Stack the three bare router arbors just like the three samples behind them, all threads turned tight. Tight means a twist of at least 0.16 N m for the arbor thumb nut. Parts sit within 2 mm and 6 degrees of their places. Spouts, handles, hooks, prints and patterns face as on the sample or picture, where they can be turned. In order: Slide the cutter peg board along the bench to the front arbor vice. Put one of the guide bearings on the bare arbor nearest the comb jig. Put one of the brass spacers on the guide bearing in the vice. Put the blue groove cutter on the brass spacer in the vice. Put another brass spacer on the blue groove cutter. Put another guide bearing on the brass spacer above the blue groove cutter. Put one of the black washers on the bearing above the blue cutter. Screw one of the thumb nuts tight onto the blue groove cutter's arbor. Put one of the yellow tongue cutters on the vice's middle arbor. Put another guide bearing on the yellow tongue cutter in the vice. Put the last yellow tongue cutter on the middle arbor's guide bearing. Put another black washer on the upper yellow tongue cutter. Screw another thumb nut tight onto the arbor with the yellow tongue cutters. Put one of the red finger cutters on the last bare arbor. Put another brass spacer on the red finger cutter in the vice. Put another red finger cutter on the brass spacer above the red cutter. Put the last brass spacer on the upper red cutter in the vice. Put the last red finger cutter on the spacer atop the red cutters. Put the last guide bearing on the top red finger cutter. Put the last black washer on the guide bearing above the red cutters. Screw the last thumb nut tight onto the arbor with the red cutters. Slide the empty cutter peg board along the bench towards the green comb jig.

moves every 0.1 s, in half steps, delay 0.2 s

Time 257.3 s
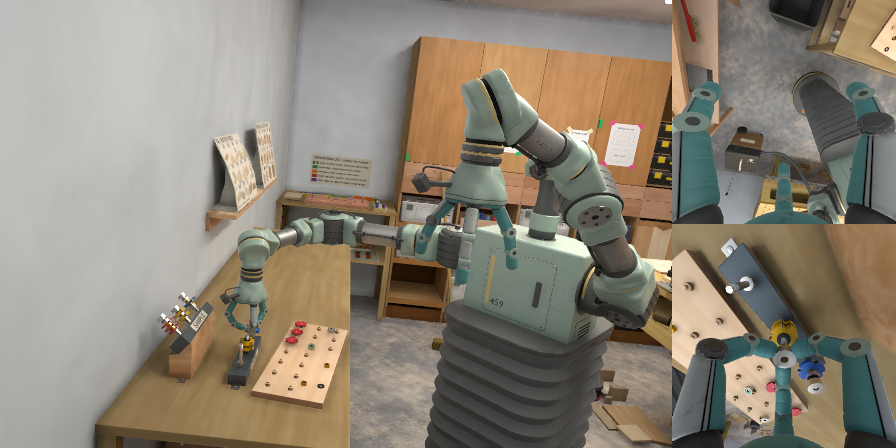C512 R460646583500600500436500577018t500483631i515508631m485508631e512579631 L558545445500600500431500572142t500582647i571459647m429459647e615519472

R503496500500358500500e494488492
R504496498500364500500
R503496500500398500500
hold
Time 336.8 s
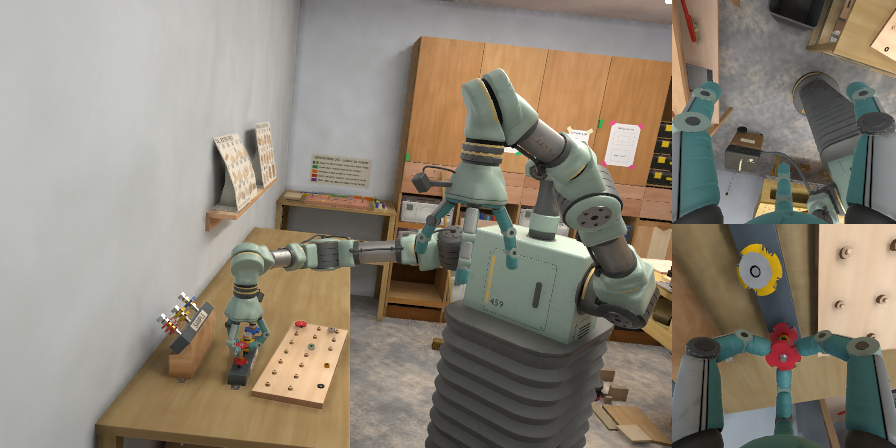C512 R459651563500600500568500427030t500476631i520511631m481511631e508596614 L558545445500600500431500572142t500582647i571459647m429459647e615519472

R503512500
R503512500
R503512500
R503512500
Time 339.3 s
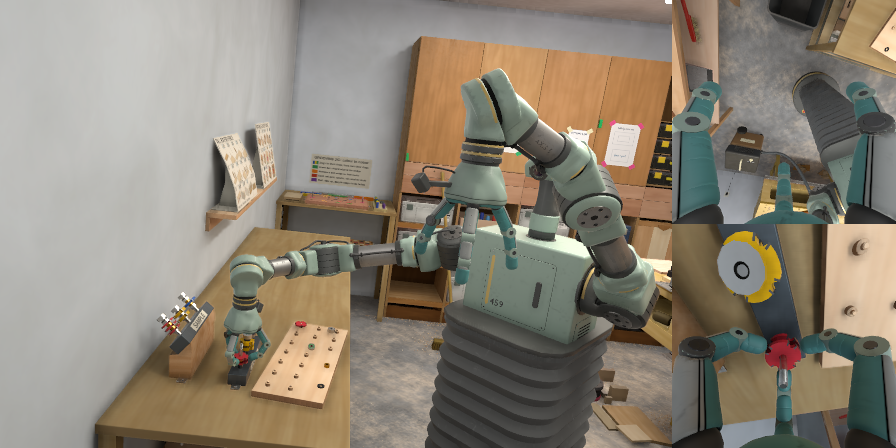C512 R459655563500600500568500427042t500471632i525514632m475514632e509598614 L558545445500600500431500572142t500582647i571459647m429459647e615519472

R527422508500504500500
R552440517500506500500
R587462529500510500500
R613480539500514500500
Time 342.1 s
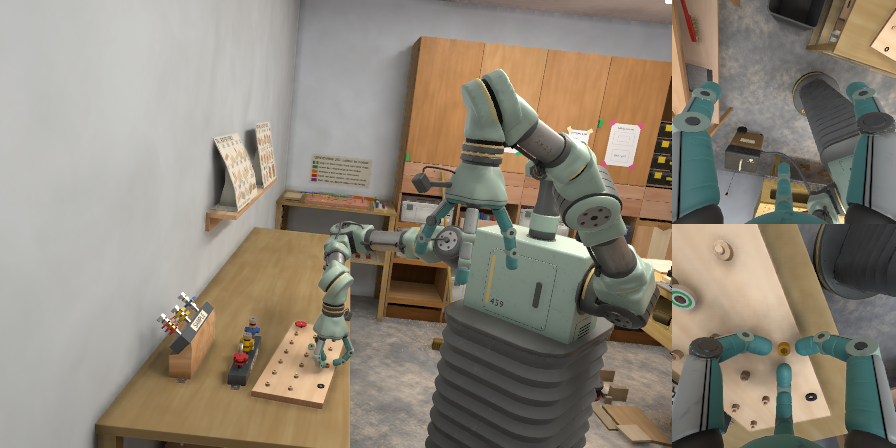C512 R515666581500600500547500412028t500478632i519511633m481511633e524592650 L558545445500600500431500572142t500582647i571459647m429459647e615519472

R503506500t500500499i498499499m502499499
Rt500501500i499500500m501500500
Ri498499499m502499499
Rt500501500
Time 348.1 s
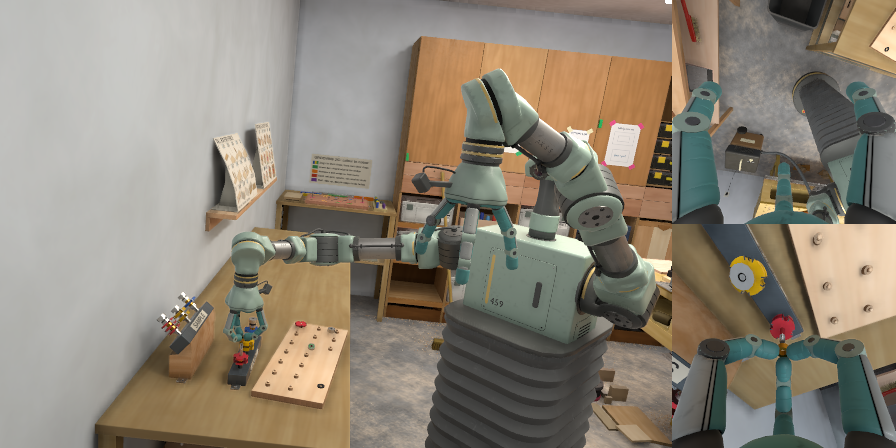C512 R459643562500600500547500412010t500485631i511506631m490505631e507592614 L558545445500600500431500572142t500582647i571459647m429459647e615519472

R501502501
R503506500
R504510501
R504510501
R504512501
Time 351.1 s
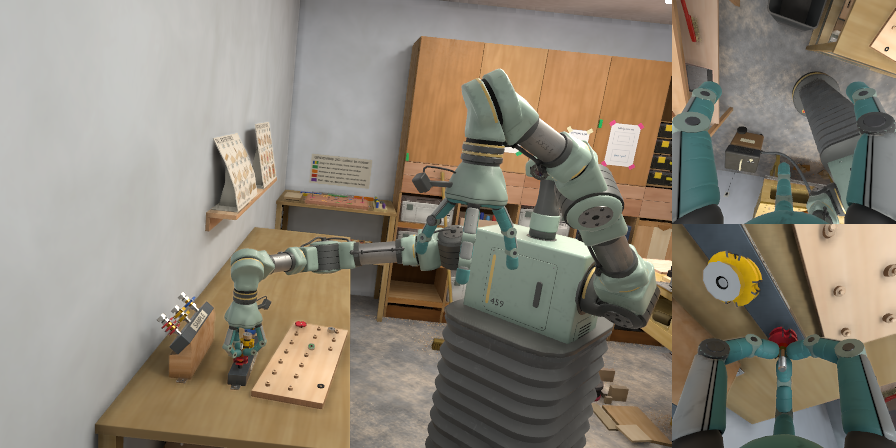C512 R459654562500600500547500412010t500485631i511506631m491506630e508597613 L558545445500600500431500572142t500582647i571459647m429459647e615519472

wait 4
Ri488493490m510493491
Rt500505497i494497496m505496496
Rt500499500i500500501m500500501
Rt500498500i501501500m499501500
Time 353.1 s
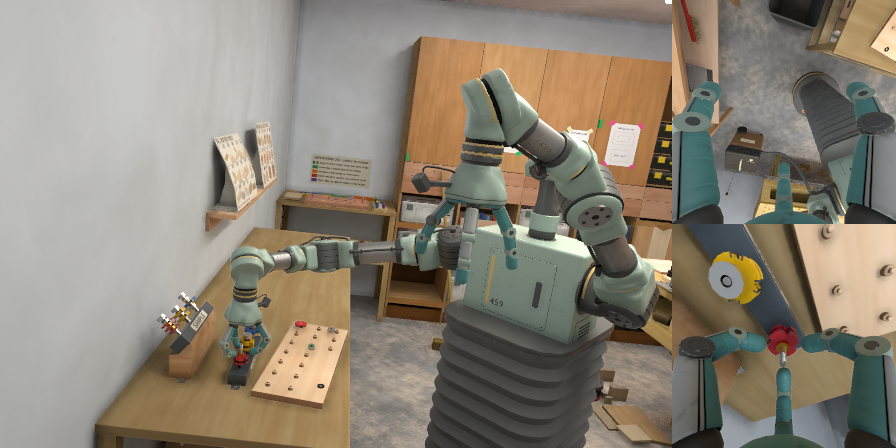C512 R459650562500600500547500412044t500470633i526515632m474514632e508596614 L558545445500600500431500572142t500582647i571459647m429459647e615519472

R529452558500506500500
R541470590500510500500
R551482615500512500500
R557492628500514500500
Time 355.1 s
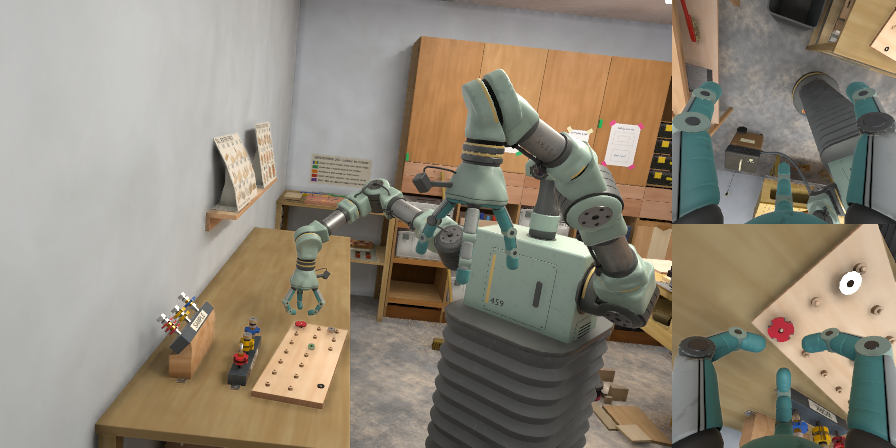C512 R494656642500600499518499402044t500470633i526515632m474514632e547559670 L558545445500600500431500572142t500582647i571459647m429459647e615519472

R504502501
hold
hold
R503498500
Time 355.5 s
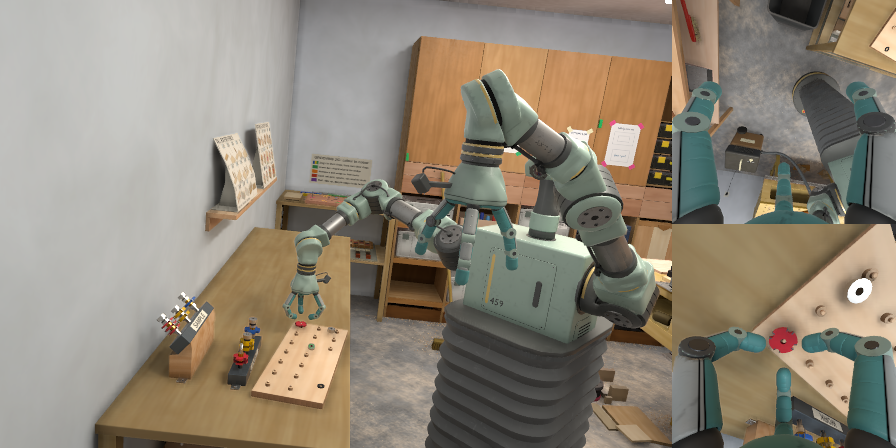C512 R494658643500600500518500402044t500470633i526515632m474514632e547560670 L558545445500600500431500572142t500582647i571459647m429459647e615519472

R501510501
R500524500
R503534500
R503534500
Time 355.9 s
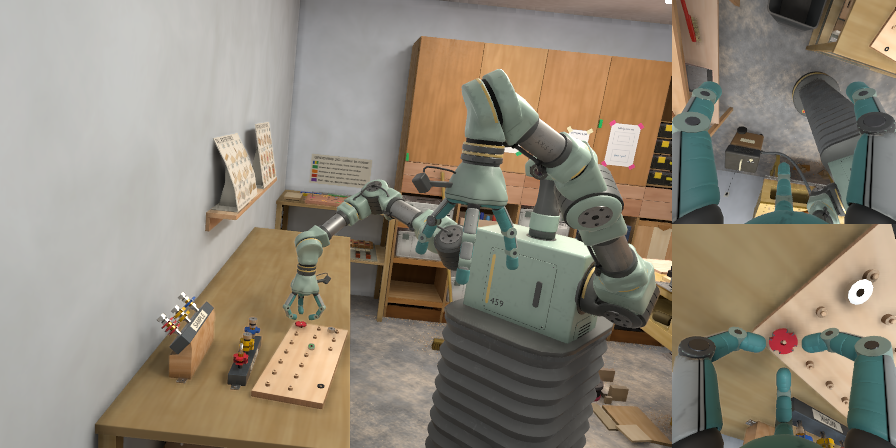C512 R494661643500600500518500402044t500470633i526515632m474514632e546560670 L558545445500600500431500572142t500582647i571459647m429459647e615519472

R503528500
R503520500
hold
hold
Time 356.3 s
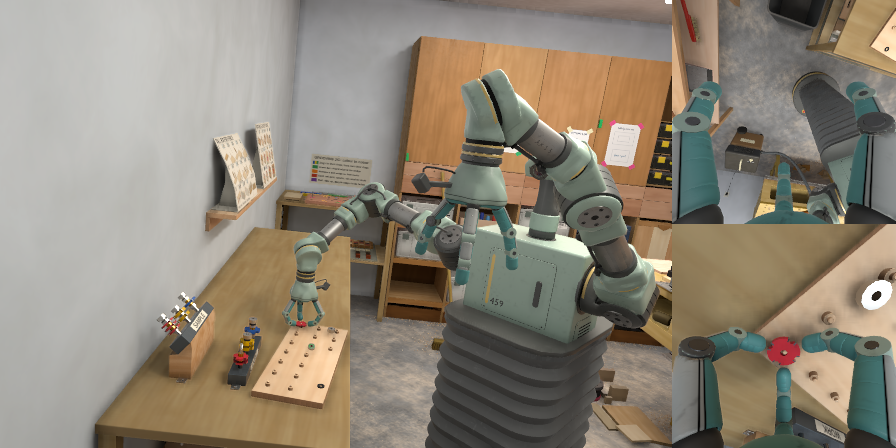C512 R494665643500600500518500402044t500470633i526515632m474514632e544563669 L558545445500600500431500572142t500582647i571459647m429459647e615519472

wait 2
Rt500503500i496498500m504498500
hold
Rt500502500i496498500m504498500
Rt500505500i496498500m504498500
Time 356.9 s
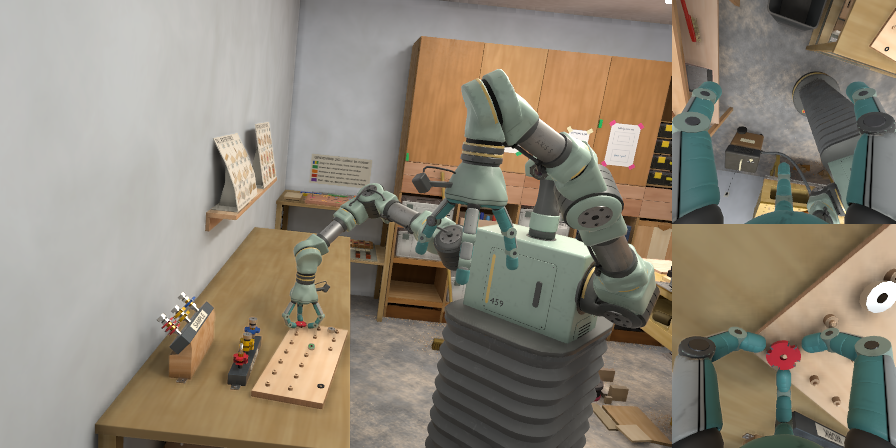C512 R494666643500600500518500402041t500471633i524514632m476514632e544563669 L558545445500600500431500572142t500582647i571459647m429459647e615519472

Ri496498500m504498500
Rt500504500i501500500m500501500
Rt500501499i496498498m504498498
Rt500507496i488493493m512493493
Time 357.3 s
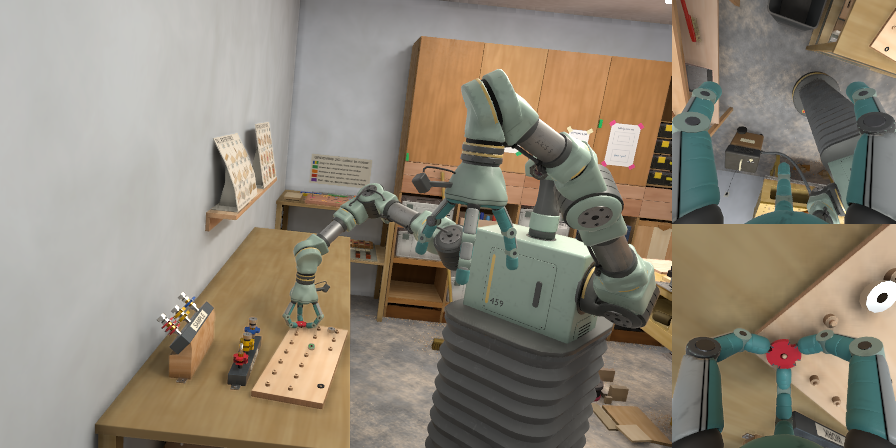C512 R494666643500600500518500402034t500475633i521512633m479512633e544563669 L558545445500600500431500572142t500582647i571459647m429459647e615519472

Rt500512492i481489487m519489487
Rt500514492i480489486m520488486
R503492500
R503482500
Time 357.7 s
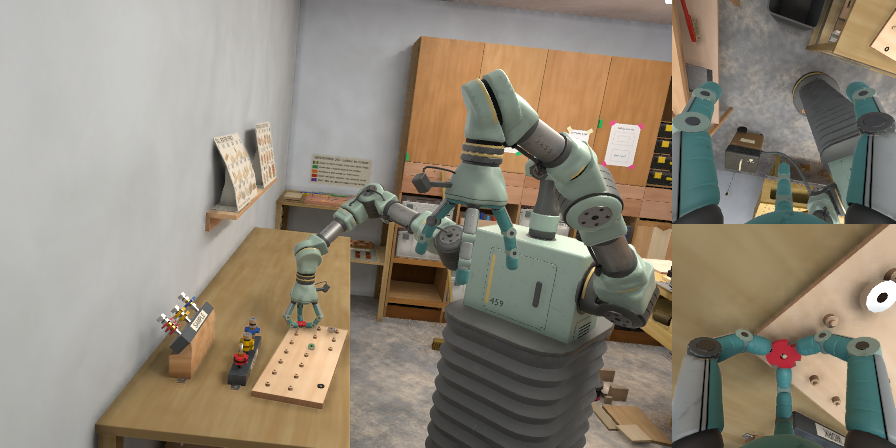C512 R494666643500600500518500402030t500476632i520511631m480511632e544563669 L558545445500600500431500572142t500582647i571459647m429459647e615519472

R503462500
R501436499500496500500t500513492
R496414483500490500500
R486400461500484500500
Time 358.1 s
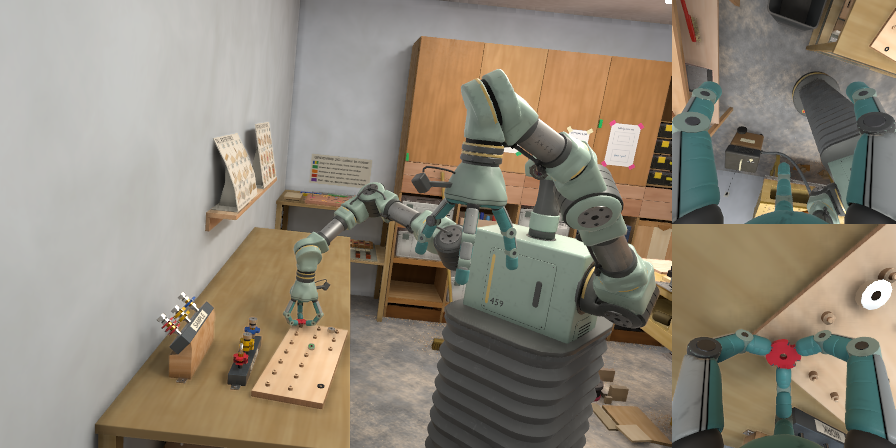C512 R494662643500600500518500402030t500476632i520511631m480511632e545561669 L558545445500600500431500572142t500582647i571459647m429459647e615519472

R475404435500480500500e487500491
R465418410500478500500
R457436392500476500500
R452454380500476500500
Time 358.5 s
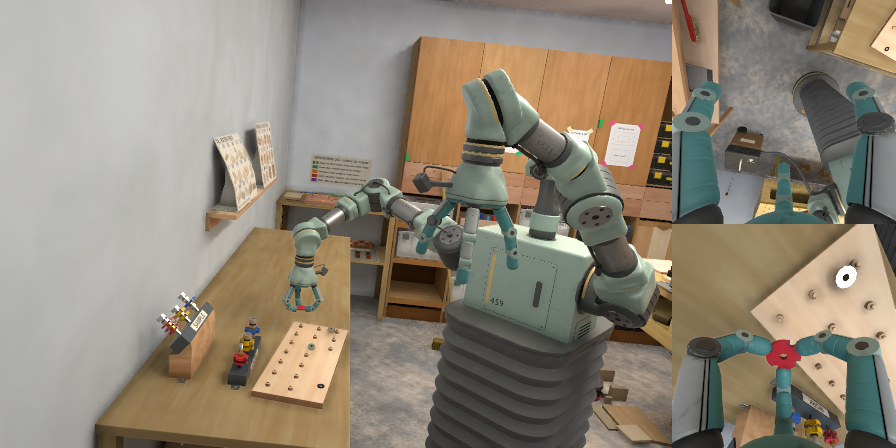C512 R490648635500600500527500404030t500476632i520511631m480511632e545559669 L559545445500600500431500572142t500582647i571459647m429459647e615519472

R450468375500476500500
R448478371500476500500
R450486370500476500500
R450490370499476501500
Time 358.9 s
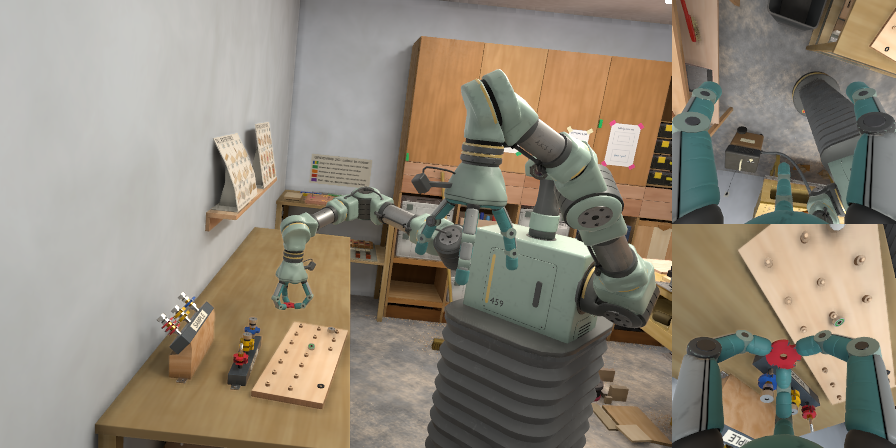C512 R481642614501600500541500409030t500476632i520511631m480511632e534568662 L558545445500600500431500572142t500582647i571459647m429459647e615519472

R450494370499476501500
R450496370499476501500
R450496367500476500500
R450496367500474500500
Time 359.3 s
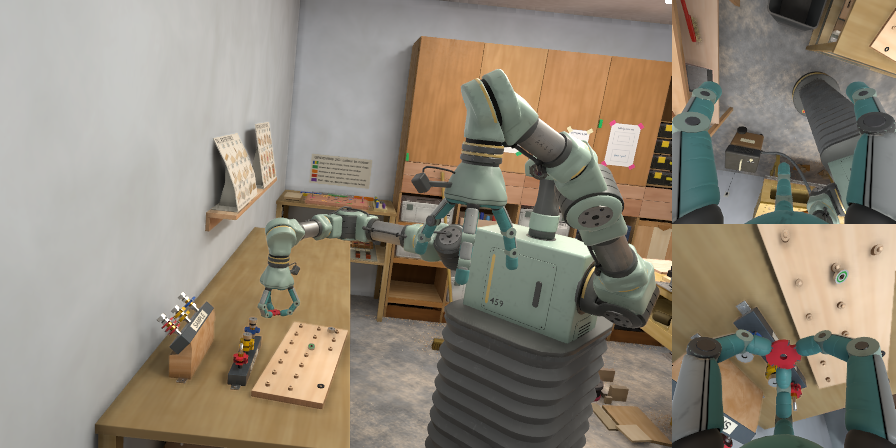C512 R472641594500600500553500415030t500476632i520511631m480511632e521585648 L558545445500600500431500572142t500582647i571459647m429459647e615519472

R448496369501474501500
R450496370500474503500
R455498385500478503500e456498375
R465500407499484501500e468492397
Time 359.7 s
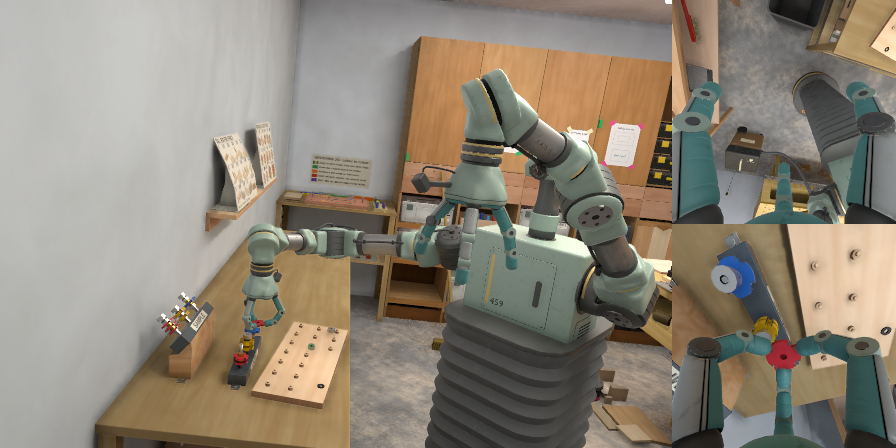C512 R464641576501600500563500422030t500476632i520511631m480511632e511592628 L558545445500600500431500572142t500582647i571459647m429459647e615519472

R478500438499490501500
R490500467
hold
hold
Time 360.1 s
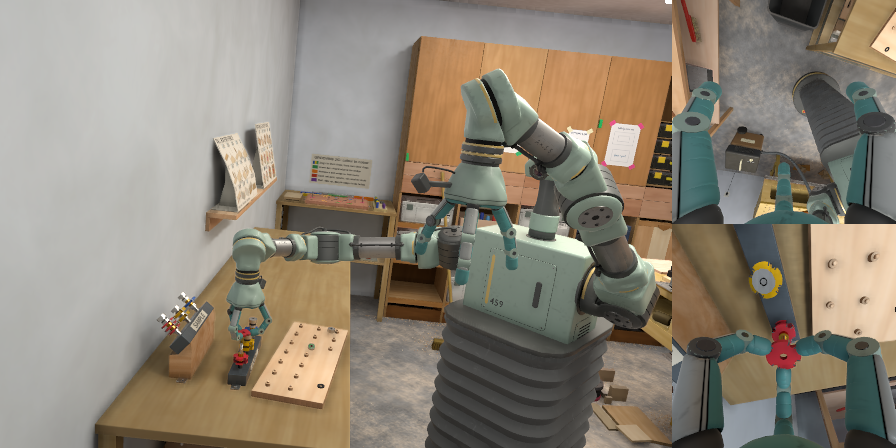C512 R459642563501600500568499427030t500476632i520511631m480511632e507591615 L558545445500600500431500572142t500582647i571459647m429459647e616519472

hold
hold
hold
R504498498
R503502500501498501500
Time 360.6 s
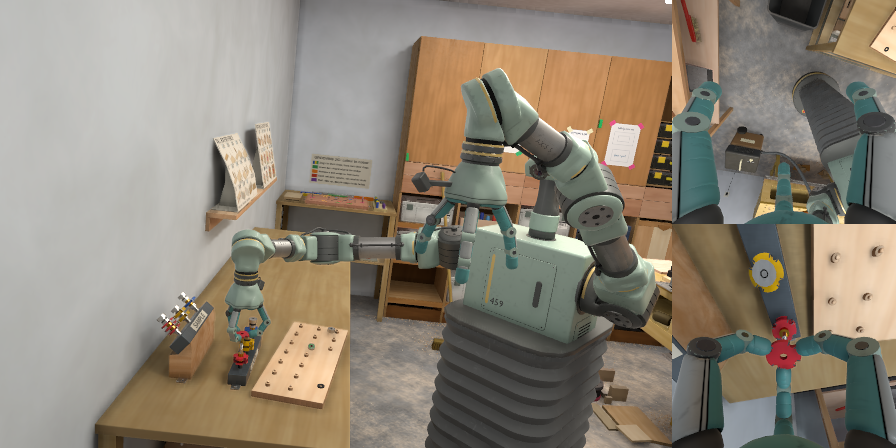C512 R459642563500600500568500427030t500476632i520511631m480511632e507591615 L558545445500600500431500572142t500582647i571459647m429459647e616519472

R503508500
R504510501
R506512500500498500500
R504512498500496500500
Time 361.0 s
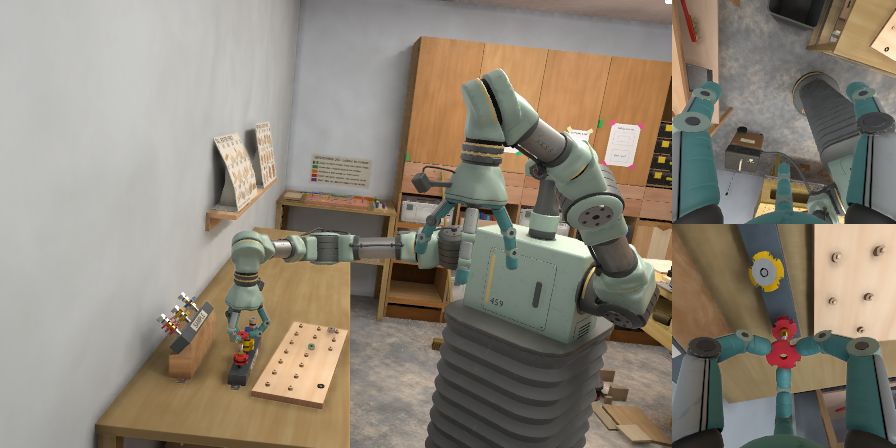C512 R459644563500600500569500427030t500476632i520511631m480511632e507592614 L558545445500600500431500572142t500582647i571459647m429459647e616519472

R504512498
R504512498
R503512500500498500500
R503512500
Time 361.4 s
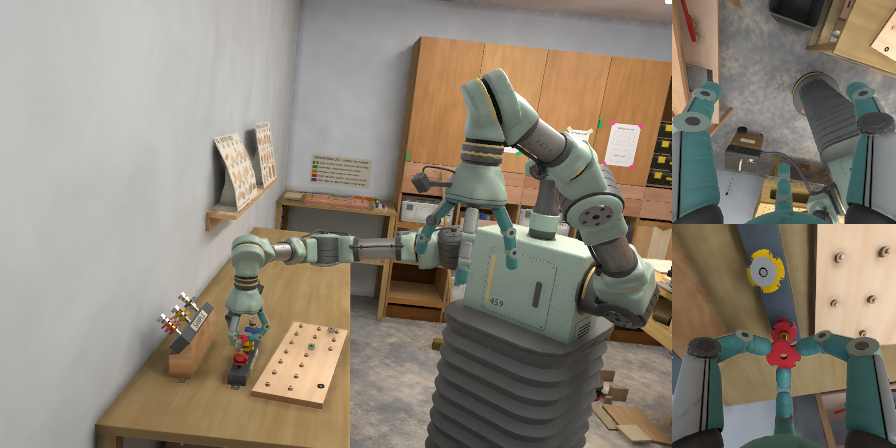C512 R459646563500600500570500429030t500476632i520511631m480511632e508593614 L558545445500600500431500572142t500582647i571459647m429459647e616519472

R503512500i482490488m519490487
R504512501
R504512501
R504514501
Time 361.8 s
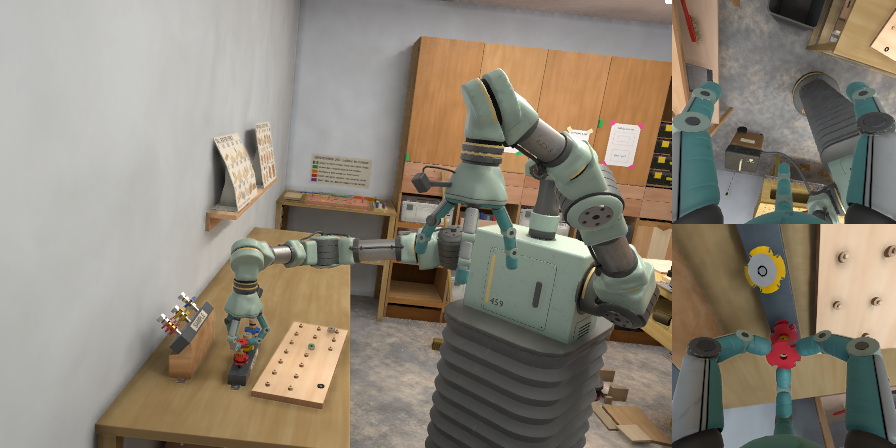C512 R459648563500600500570500429030t500477631i520511631m480511632e508594614 L558545445500600500431500572142t500582647i571459647m429459647e616519472

R503512500
R503512500
R503512500
R504512501
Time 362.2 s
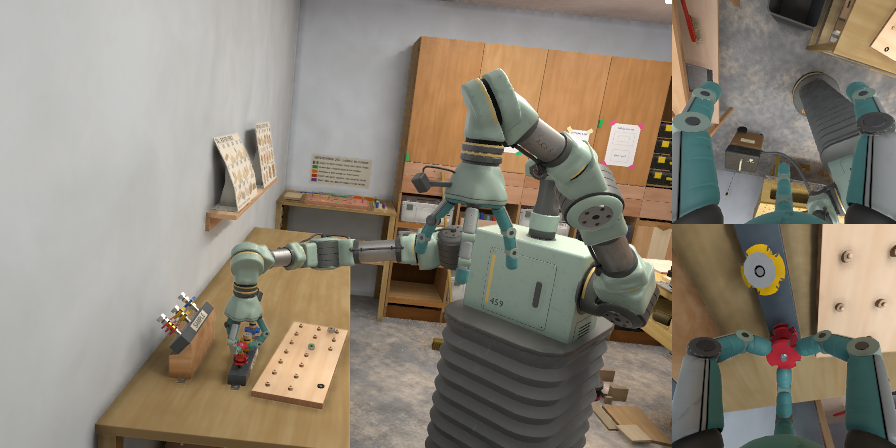C512 R459651563500600500570500429030t500477631i520511631m481511632e508596614 L558545445500600500431500572142t500582647i571459647m429459647e615519472

R504512501
R504516501
R503514500
hold
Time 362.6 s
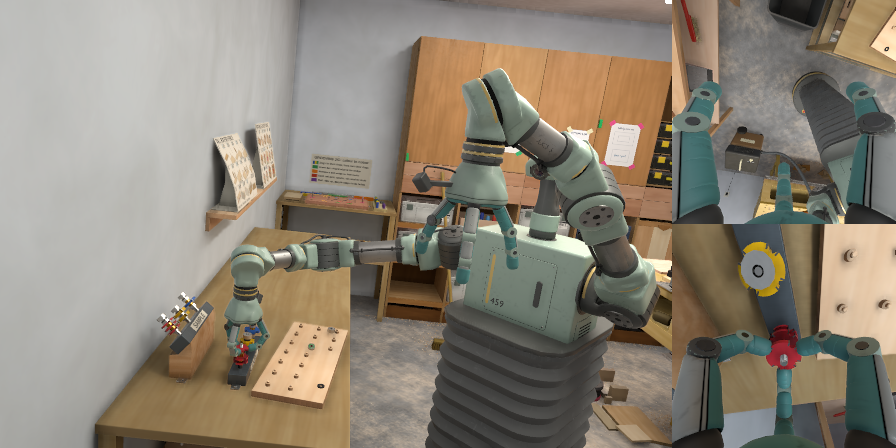C512 R459653563500600500571500429030t500477631i520511631m481512631e508597614 L558545445500600500431500572142t500582647i571459647m429459647e615519472

hold
hold
hold
hold
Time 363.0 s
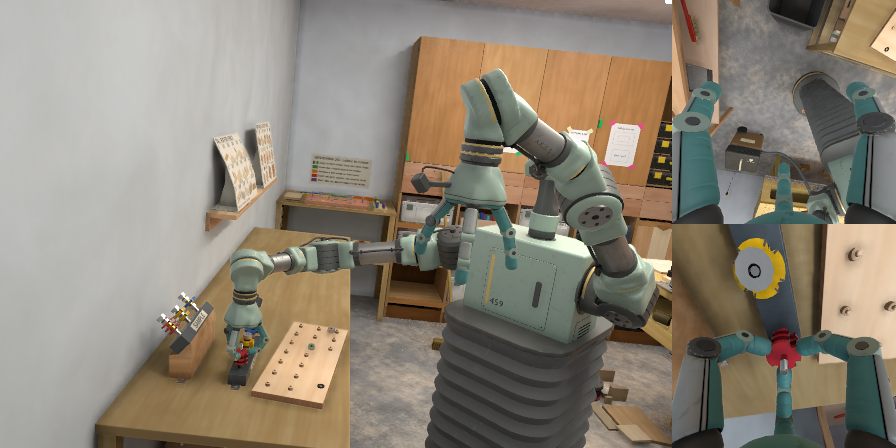C512 R459654563500600500570500429030t500477631i520511631m481512631e508597614 L558545445500600500431500572142t500582647i571459647m429459647e616519472

hold
Rt500507497i490495495m510494495
Rt500499500i499500500m501500500
Rt500498500i501500500m499501500
Rt500497500i502501500m498501500
Rt500497500i502501500m497501500
Rt500497500i502502500m498501500
hold
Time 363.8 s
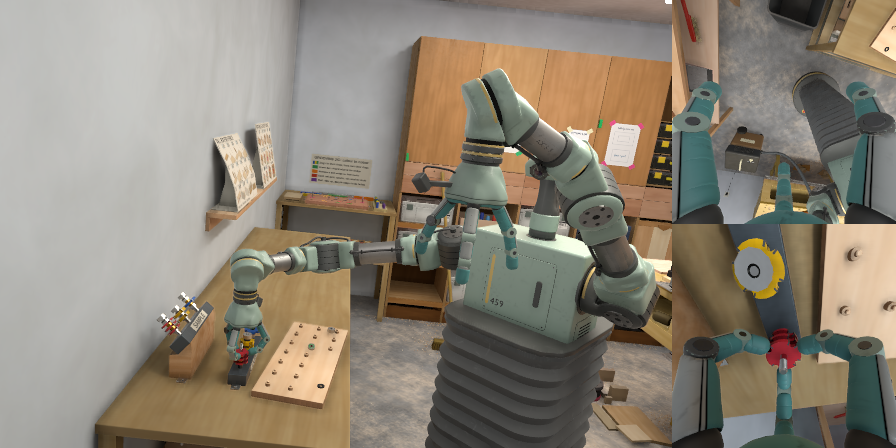C512 R459654563500600500570500429036t500473632i522512632m478513632e508597614 L558545445500600500431500572142t500582647i571459647m429459647e615519472

R503496500i502501500m498501500
Ri502501500m498501500
hold
R503484500
R503464500
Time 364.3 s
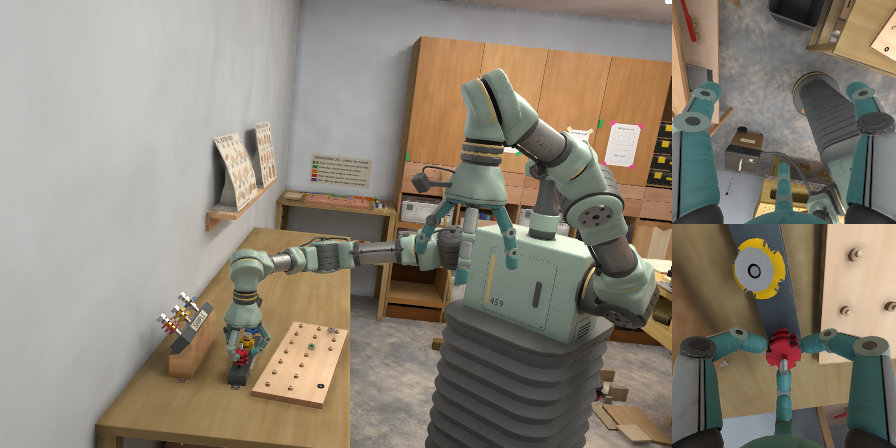C512 R459654563500600500570500429042t500471632i525514632m475514632e508597614 L558545445500600500431500572142t500582647i571459647m429459647e616519472

R506444502t500500501
R509432505500498500500
R522434520500494500500
R543448538500488500500
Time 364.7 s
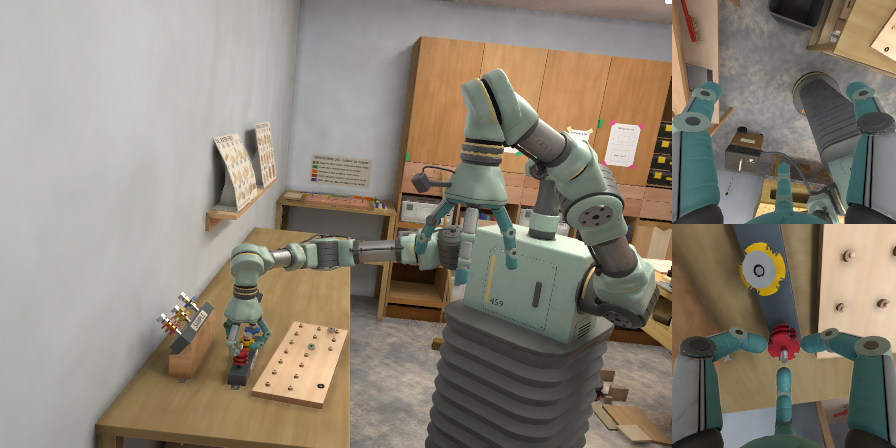C512 R459647563500600500571500429042t500471633i525514632m475514632e508594615 L558545445500600500431500572142t500582647i571459647m429459647e616519472

R567466563500484500500
R587482583500480500500
R599490593500478500500
R605496599500476500500
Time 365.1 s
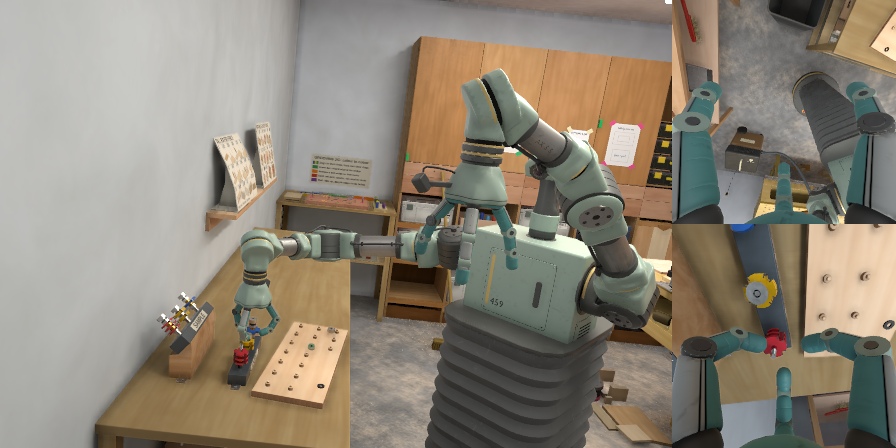C512 R469642572500600500576500436042t500471633i525514632m475514632e511590626 L558545445500600500431500572142t500582647i571459647m429459647e616519472

R607500600501476499500
R607506600501476499500
R605514599500476497500
R605524596500476497500
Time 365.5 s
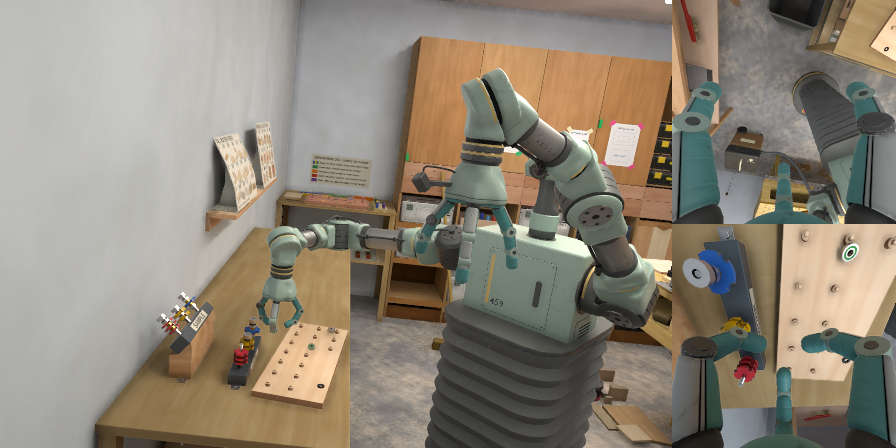C512 R483642586499600500583501445042t500471633i525514632m475514632e520585646 L558545445500600500431500572142t500582647i571459647m429459647e615519472

R599540590499476499500
R590560582499476499500
R572570564499480499500
R548572542499484499500
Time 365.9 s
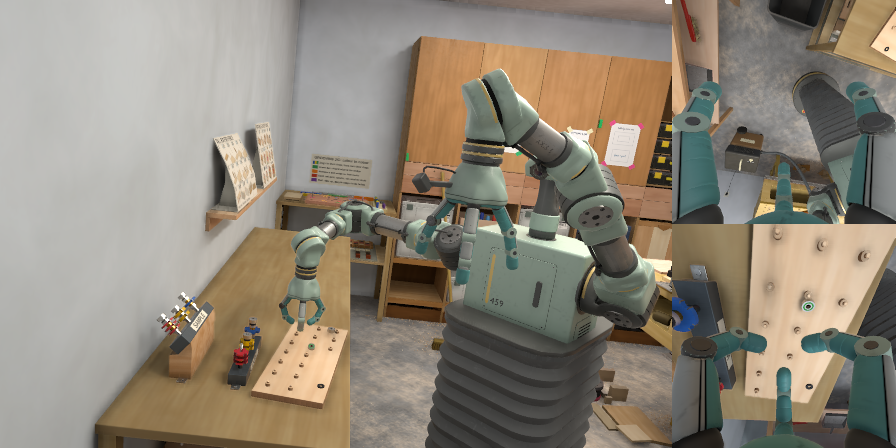C512 R500650601500600500590500457042t500471633i525514632m475514632e532572660 L558545445500600500431500572142t500582647i571459647m429459647e615519472

R527556521500490500500
R513534509
hold
hold
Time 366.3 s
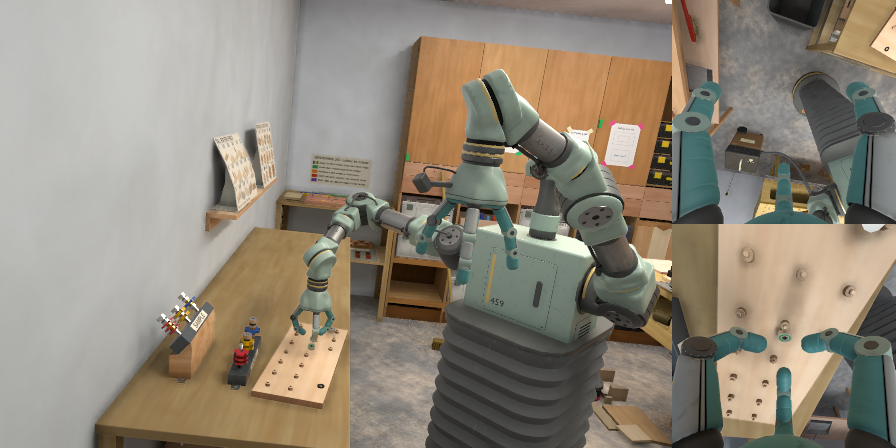C512 R504659605500600500593500463042t500471633i525514632m475514632e534570662 L558545445500600500431500572142t500582647i571459647m429459647e615519472

hold
hold
hold
R500504500500502500500t500506500i496498500m504498500
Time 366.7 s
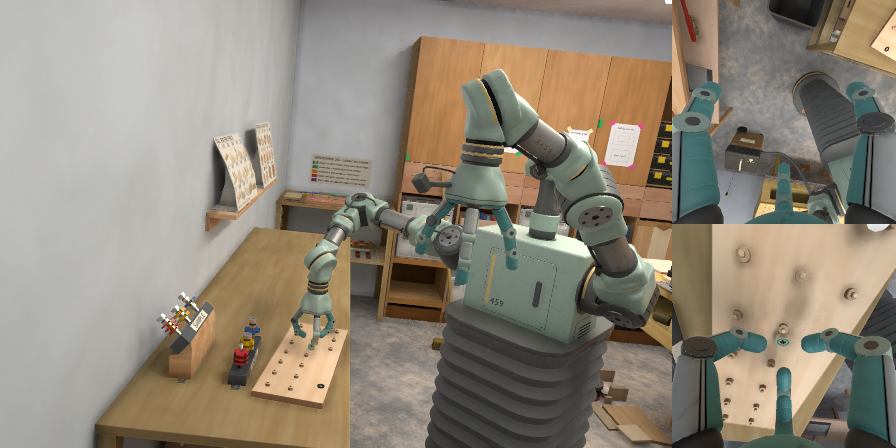C512 R504659605500600500593500463042t500471633i525514632m475514632e534570662 L558545445500600500431500572142t500582647i571459647m429459647e615519472

R500510500500504500500
R500520500500506500500
R501526501500506500500t500503500i496498500m504498500
R503526500t500499500i499499500m501499500
R504524501t500500499i498499499m502499499
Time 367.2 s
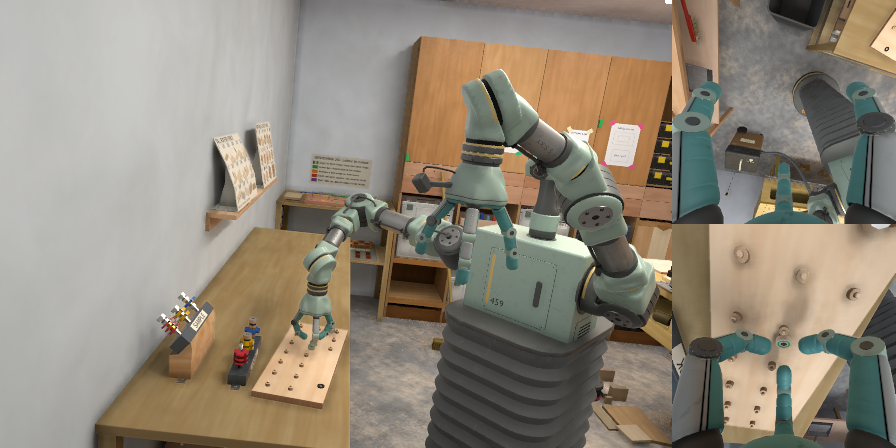C512 R504661605500600500592500461033t500476633i522513632m479512632e533571661 L558545445500600500431500572142t500582647i571459647m429459647e615519472

R503518500t500499500i499500500m501500500
R503512500t500501499i498499499m502499499
R503508500t500502501i498499501m501499501
R503506500t500502500i498499500m502499500
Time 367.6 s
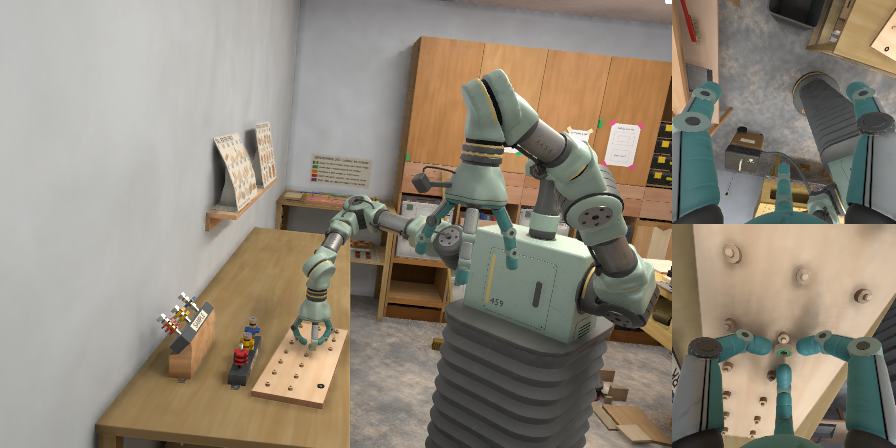C512 R504665605500600500591500460030t500476632i520512632m481511632e532572661 L558545445500600500431500572142t500582647i571459647m429459647e615519472

Ri499499501m500500501
Rt500501499i498499499m502499499
Rt500501500i500500501m500500501
hold
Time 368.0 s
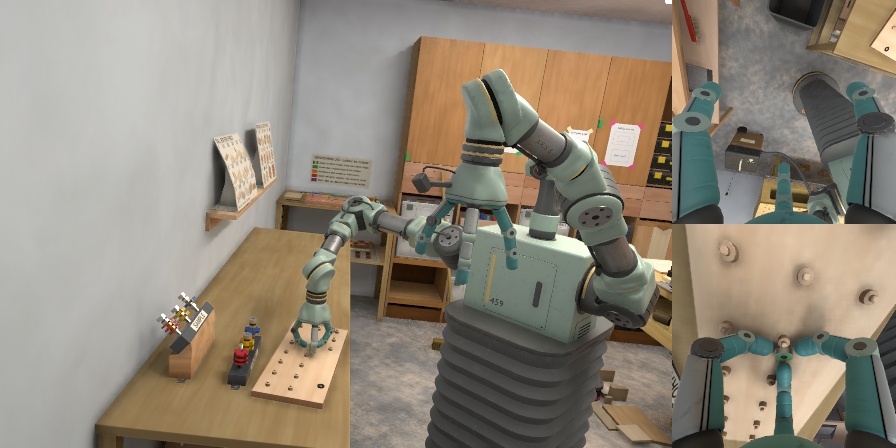C512 R504667605500600500591500460027t500478632i518511632m482511632e532573660 L558545445500600500431500572142t500582647i571459647m429459647e615519472

Rt500500501
hold
Ri499499499m501499499
Rt500502499i497498498m503498498
Rt500501500i499499500m501499500
R504498498t500502499i498499499m502499499
R504498496
Rt500501500i500500501m500500501
R502496494i501500501m499500501
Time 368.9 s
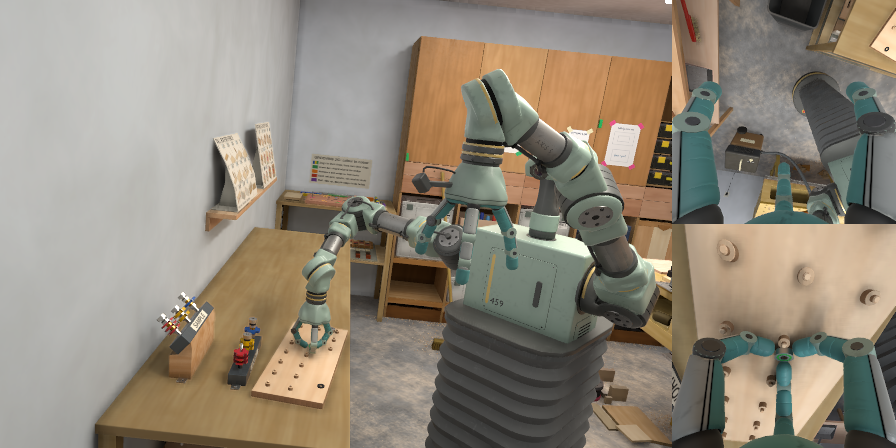C512 R504667605500600500591500460022t500480632i516509632m484509632e532573660 L558545445500600500431500572142t500582647i571459647m429459647e615519472

hold
R503498497
R503500503
hold
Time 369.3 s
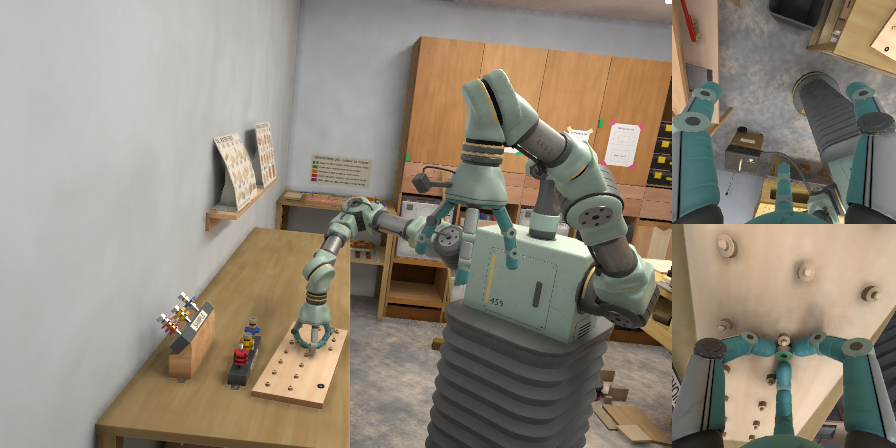C512 R504667605500600500591500460022t500481632i517509633m483509633e531574660 L558545445500600500431500572142t500582647i571459647m429459647e615519472

R503500505
hold
Rm500501500
Ri500501500
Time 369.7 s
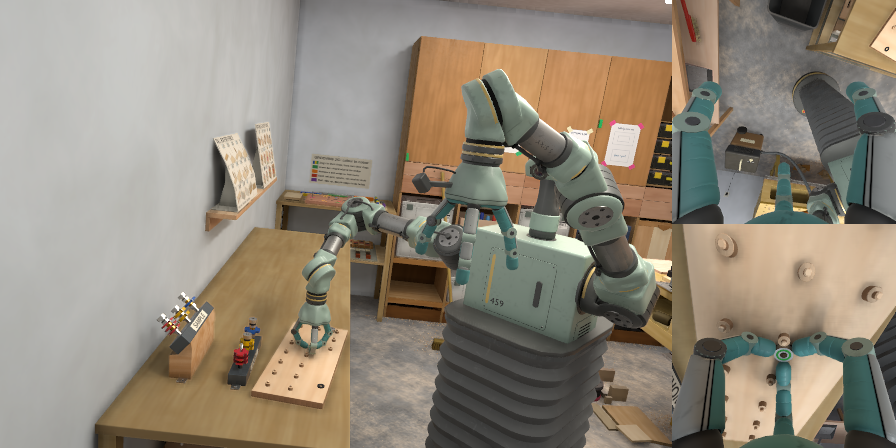C512 R504667605500600500591500460022t500481632i517509633m483509633e532573660 L558545445500600500431500572142t500582647i571459647m429459647e615519472

Rm501501500
hold
Rt500504500i497498500m504498500
Ri496498500
Rt500504500m504497500
Rt500499500i500499500m500499500
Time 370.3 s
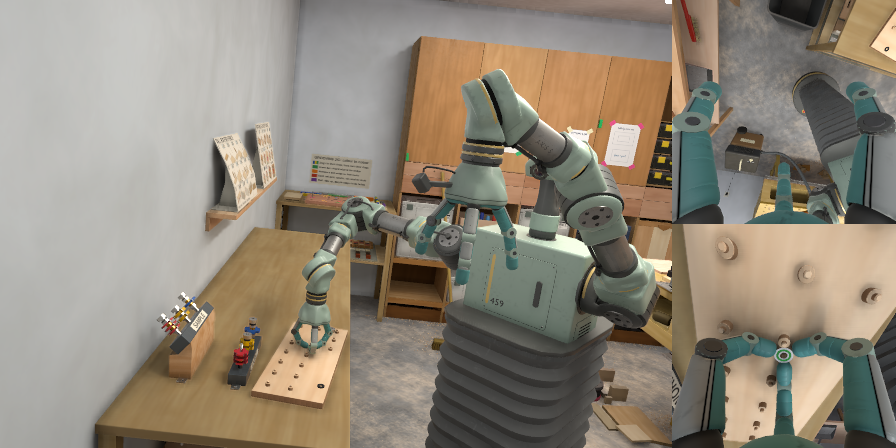C512 R504667605500600500591500460018t500484632i515509632m485509632e532573660 L558545445500600500431500572142t500582647i571459647m429459647e615519472

R503500500t500503498i496497497m505497497
Rt500507495i491494493m510494493
Rt500510494i487493491m513493491
hold
R503496500t500508495i488493492
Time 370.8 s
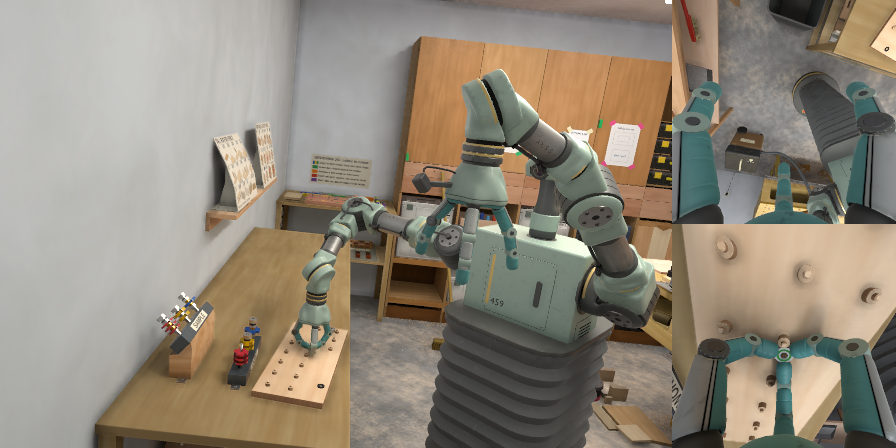C512 R504667605500600500591500460015t500485632i514508632m487508632e532573660 L558545445500600500431500572142t500582647i571459647m429459647e615519472

R503490500
R503476500m511493492
R501450499500504500500
R498424496500510500500
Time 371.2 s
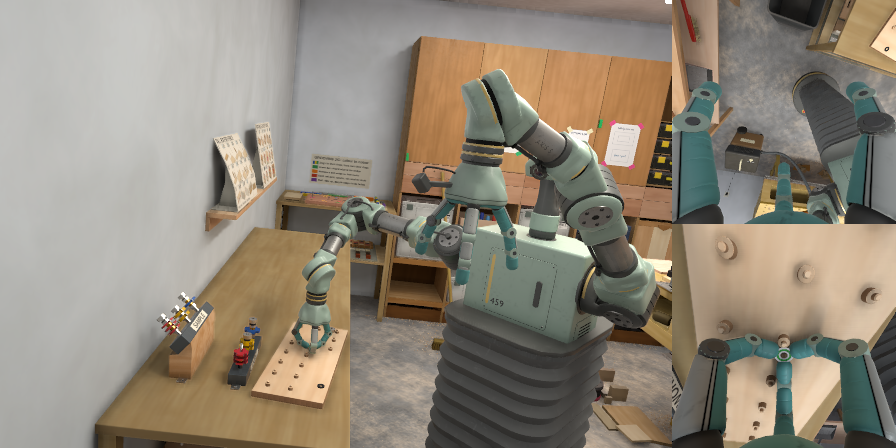C512 R504666605500600500591500460015t500485632i513508632m487508632e532573660 L558545445500600500431500572142t500582647i571459647m429459647e615519472

R485402484500520500500
R470394468500528500500
R449402446500532500500
R431418430500536500500
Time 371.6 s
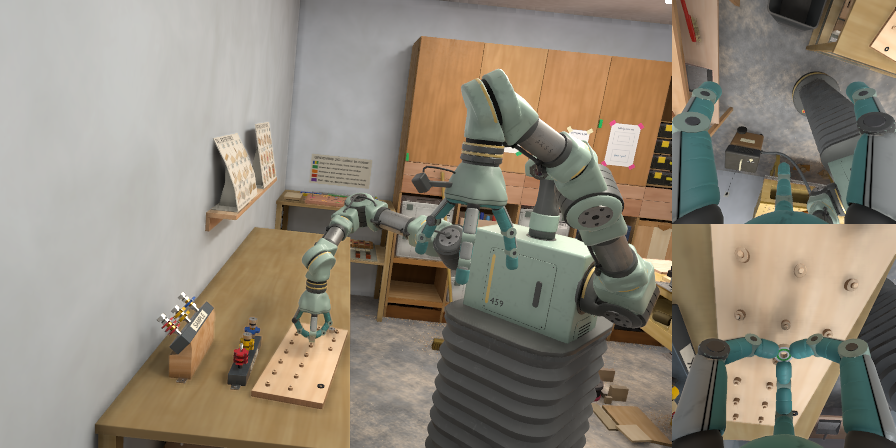C512 R502654603500600500588500452015t500485632i513508632m487508632e533570661 L558545445500600500431500572142t500582647i571459647m429459647e615519472

R419440417500536500500
R411456410500538500500
R408472405500538500500e427580395
R406482404500538500500
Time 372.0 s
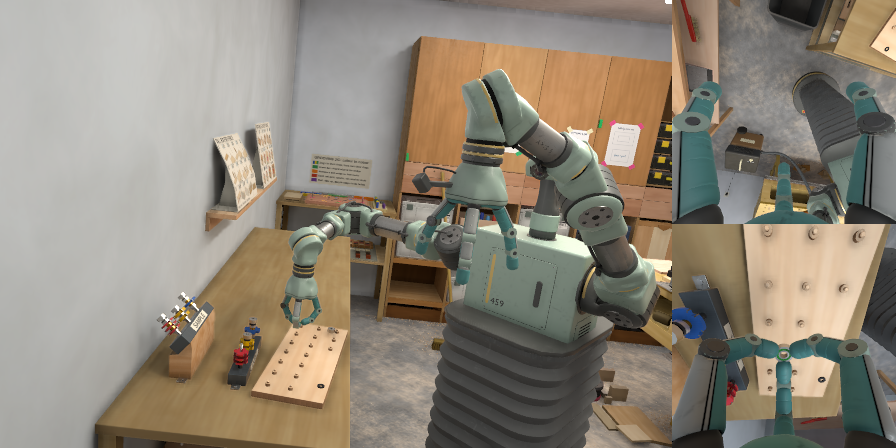C512 R489643592500600500577500437015t500485632i513508632m487507632e525580653 L558545445500600500431500572142t500582647i571459647m429459647e615519472

R406488404501536501500
R406492404501536501500
R406496404501536501500
R410500409500534503500
